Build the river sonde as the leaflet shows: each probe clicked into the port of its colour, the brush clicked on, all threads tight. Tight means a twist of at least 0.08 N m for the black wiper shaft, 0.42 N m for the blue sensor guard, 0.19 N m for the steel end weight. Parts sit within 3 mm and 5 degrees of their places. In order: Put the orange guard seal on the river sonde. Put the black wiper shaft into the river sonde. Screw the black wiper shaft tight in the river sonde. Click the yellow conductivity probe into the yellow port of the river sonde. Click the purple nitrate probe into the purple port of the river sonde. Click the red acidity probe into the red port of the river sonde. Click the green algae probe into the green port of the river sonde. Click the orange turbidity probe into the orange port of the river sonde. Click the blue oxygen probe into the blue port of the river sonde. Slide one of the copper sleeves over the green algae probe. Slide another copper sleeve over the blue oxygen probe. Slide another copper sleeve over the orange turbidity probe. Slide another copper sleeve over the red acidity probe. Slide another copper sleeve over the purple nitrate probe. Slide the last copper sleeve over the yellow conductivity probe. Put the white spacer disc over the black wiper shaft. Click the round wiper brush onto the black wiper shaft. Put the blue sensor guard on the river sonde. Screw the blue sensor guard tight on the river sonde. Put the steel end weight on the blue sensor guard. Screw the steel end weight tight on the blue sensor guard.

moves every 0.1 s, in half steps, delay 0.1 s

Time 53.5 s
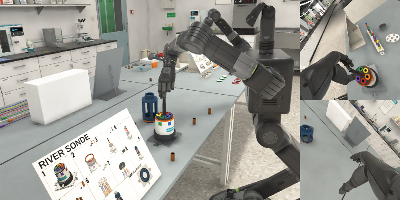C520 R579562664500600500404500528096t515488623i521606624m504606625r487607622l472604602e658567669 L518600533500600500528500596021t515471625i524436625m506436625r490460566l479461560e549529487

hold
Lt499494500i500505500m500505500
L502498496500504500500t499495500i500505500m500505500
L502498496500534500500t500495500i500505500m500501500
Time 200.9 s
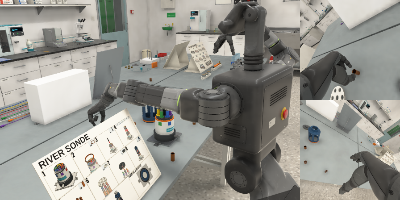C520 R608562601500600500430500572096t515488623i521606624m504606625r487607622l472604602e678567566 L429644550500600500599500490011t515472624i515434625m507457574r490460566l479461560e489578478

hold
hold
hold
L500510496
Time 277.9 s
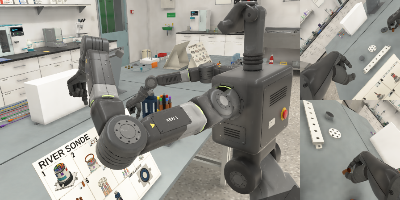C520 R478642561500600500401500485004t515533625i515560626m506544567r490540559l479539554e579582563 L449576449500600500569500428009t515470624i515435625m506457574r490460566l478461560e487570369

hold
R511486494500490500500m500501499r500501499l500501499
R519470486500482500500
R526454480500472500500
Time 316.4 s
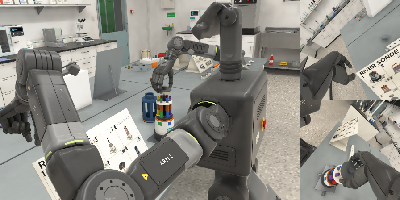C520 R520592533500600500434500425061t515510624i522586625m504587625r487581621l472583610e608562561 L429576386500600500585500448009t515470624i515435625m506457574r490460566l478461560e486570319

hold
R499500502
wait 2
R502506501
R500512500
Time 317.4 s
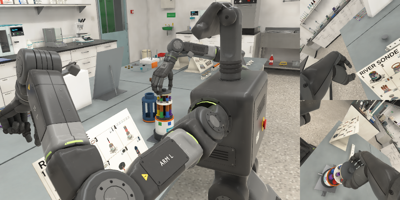C520 R520595533500600500434500425061t515510624i522586625m504587625r487581621l472583610e608563561 L429576386500600500585500448009t515470624i515435625m506457574r490460566l478461560e486570319

hold
hold
R500506500t502522497
R499512502
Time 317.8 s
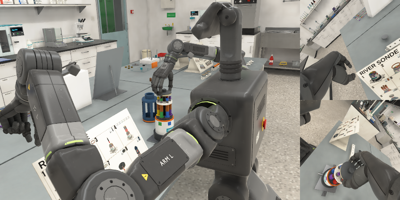C520 R520595533500600500434500425061t515510624i522586625m504587625r487581621l472583610e608563561 L429576386500600500585500448009t515470624i515435625m506457574r490460566l478461560e486570319

R499514502
R500512500t501522497i498486500m501491499r500497500
R502510501e505496498
R502508501
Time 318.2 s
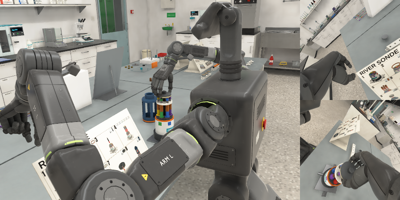C520 R520598533500600500434500425061t516510624i521586625m504587625r487580621l472583610e608564561 L429576386500600500585500448009t515470624i515435625m506457574r490460566l478461560e486570319

hold
hold
R501498503
R501494503
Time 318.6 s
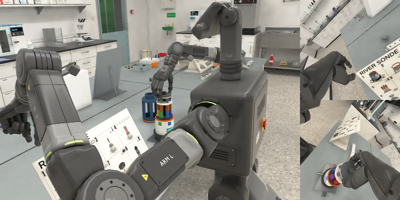C520 R520598533499600500434499425061t516510624i520586626m504587625r487580622l472583610e609563561 L429576386500600500585500448009t515470624i515435625m506457574r490460566l478461560e486570319

R502494501
R502494501
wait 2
R502498501
hold
R502498501
Rt500522497i500485499r501498500
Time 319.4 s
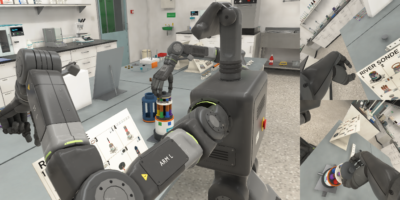C520 R520598533500600500434500425064t516509624i521588626m504588626r487580622l472583610e609563561 L429576386500600500585500448009t515470624i515435625m506457574r490460566l478461560e486570319

Rt500514499i500491500m500494500r501499500
Rt500502500i500499500m500499500r500499500
Rt500499500i499501500m500501500r500501500l500501500
Rt500499500i499502500m500502500r500502500l500502500
Rt500498500i500502500m500502500r500503500l500502500
Rt500498500i500502500m500502500r500503500l500503500
Rt500491500i500507500m500506500r500510500l500507499
Rt500487500i500511500m500510500r500515500l500511497
Rt500490500i500508500m500507500r500514500l500509497
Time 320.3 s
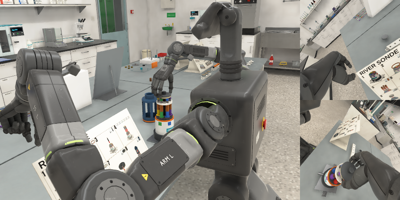C520 R520598533500600500434500425076t516503625i520594626m504593626r487588622l472590609e609563561 L429576386500600500585500448009t515470624i515435625m506457574r490460566l478461560e486570319

Ri500502500l500507497
R500492500
R500470500
R498450504
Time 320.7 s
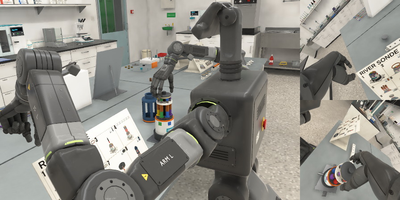C520 R520597533500600500434500425088t515495625i521598626m504598626r487599622l472598606e609563561 L429576386500600500585500448009t515470624i515435625m506457574r490460566l478461560e486570319

R497440507
R494452519500502500500
R487476540500504500500
R480504563501506498500
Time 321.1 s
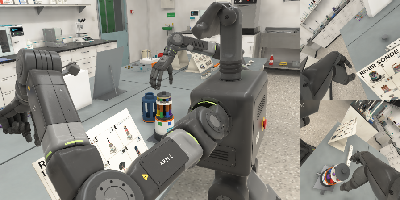C520 R519586535499600500433500425088t515495625i521598626m504598626r487599622l472599605e606560561 L429576386500600500585500448009t515470624i515435625m506457574r490460566l478461560e486570319

R471524583500508500500
R467534597500508500500e474502504
R466536601500508500500e468496504
R466534601500508500500
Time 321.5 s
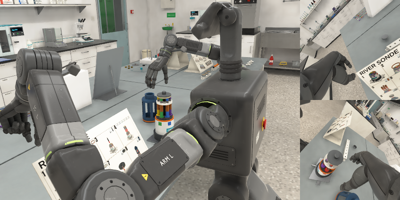C520 R513592553500600499429500429088t515495625i521598626m504598626r487599622l472599605e602561562 L429576386500600500585500448009t515470624i515435625m506457574r490460566l478461560e486570319

R466534601502508501500
R466536601502508501500
R466536601502510501500
R467536597502510501500
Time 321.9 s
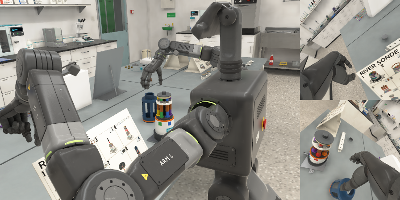C520 R506599574500600499425499433088t515495625i521598626m504598626r487599622l472599605e593561563 L429576386500600500585500448009t515470624i515435625m506457574r490460566l478461560e486570319

R471540583502508501500
R478544562
R488544534503502499500
R497534512
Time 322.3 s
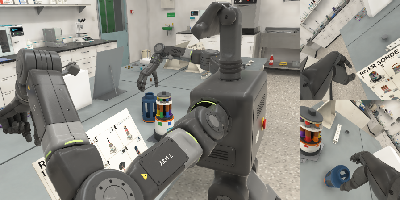C520 R500608589500600499422499437088t515495625i521598626m504598626r487599622l472599605e579565563 L429576386500600500585500448009t515470624i515435625m506457574r490460566l478461560e486570319

R501518503
hold
hold
hold
hold
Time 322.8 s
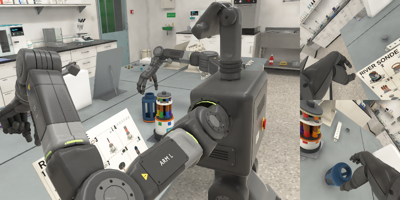C520 R500612590500600500422500437088t515495625i521598626m504598626r487599622l472599605e578567563 L429576386500600500585500448009t515470624i515435625m506457574r490460566l478461560e486570319

hold
R503496499e503490499
hold
hold
hold
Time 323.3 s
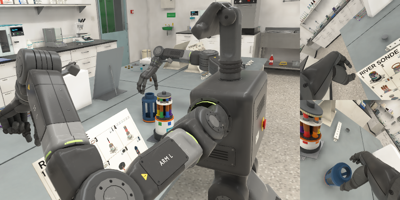C520 R500611590500600500422500437088t515495625i521598626m504598626r487599622l472599605e578565562 L429576386500600500585500448009t515470624i515435625m506457574r490460566l478461560e486570319

R503516499t500504500i500497500m500496500r500496500l500496502
R503532499
R502538501t499504500i500497500m500496500r500496500l500496502
R500532500t499503500i501497500m500496500r500496500
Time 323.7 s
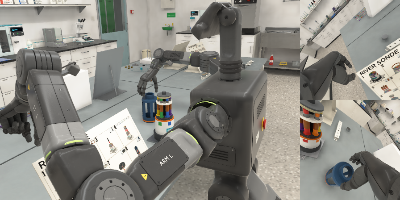C520 R500616590500600500422500437081t516499625i520595626m504595626r487596622l472595607e578567563 L429576386500600500585500448009t515470624i515435625m506457574r490460566l478461560e486570319

R500520500
Rt500499500i500502500m501500500
Rt500507501i500499500m500499500
R503498499t500501500i500500499
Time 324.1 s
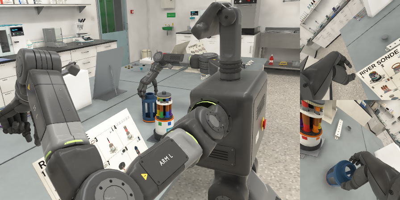C520 R500619590500600500422500437078t515500625i521595626m504592626r487592622l472594608e578569563 L429576386500600500585500448009t515470624i515435625m506457574r490460566l478461560e486570319

Rt500504500i500499500
Rt501513500i500495501m500496500
Rt500501500i500496500m500498500r500497500l500497501
Rt500503499i500491499m500493499r500492500l501492502
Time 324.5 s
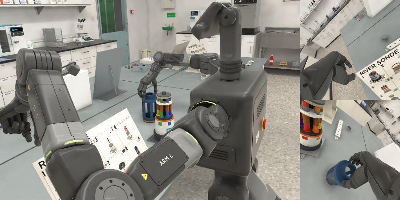C520 R500619590500600500422500437065t515510625i521591626m504590626r487592622l472594608e578569563 L429576386500600500585500448009t515470624i515435625m506457574r490460566l478461560e486570319

Rt500505499i500492499m500489500r500489500l500490501
Rt500508500i500490500m500488500r500488500l500488500
Rt500511500i500488500m500488500r500488500l500489500
Rt500497500i500488500m500496500r500489500l500490500
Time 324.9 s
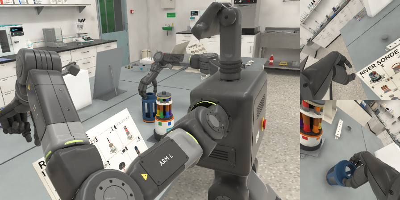C520 R500619590500600500422500437052t515513625i521580626m504579626r487579622l472580609e578569563 L429576386500600500585500448009t515470624i515435625m506457574r490460566l478461560e486570319

Rt500507499i500498499m500498499r500497500l500498500
Rt501520497i500495499m500497499
Rt502533493i499491498m500495498
Rt502529494i499487498m501493498
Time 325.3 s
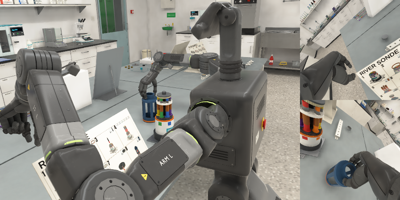C520 R500619590500600500422500437050t515514624i521579625m504579625r487574622l472576609e578569563 L429576386500600500585500448009t515470624i515435625m506457574r490460566l478461560e486570319

Rt502529493i499482497m501488497r500497500l500498500
Rt502527494l500497500
hold
hold
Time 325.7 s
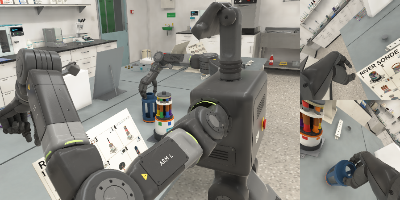C520 R500619590500600500422500437049t515516624i521579625m504579625r487571622l472574609e578569563 L429576386500600500585500448009t515470624i515435625m506457574r490460566l478461560e486570319

hold
R501488498
R501478498
R500466500
R500462500
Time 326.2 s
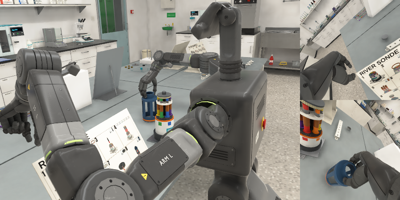C520 R500617590500600500422500437049t515516624i521579625m504579625r487571622l472573609e578568563 L429576386500600500585500448009t515470624i515435625m506457574r490460566l478461560e486570319

R501464498
R503470499
hold
hold
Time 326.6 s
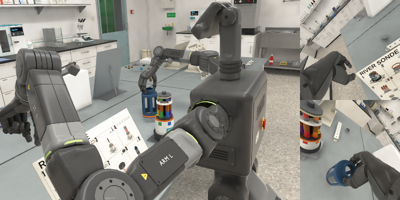C520 R500611590500600500422500437049t515516624i521579625m504579625r487571622l472573609e578566563 L429576386500600500585500448009t515470624i515435625m506457574r490460566l478461560e486570319

R501496498
hold
R501494498
R506482492
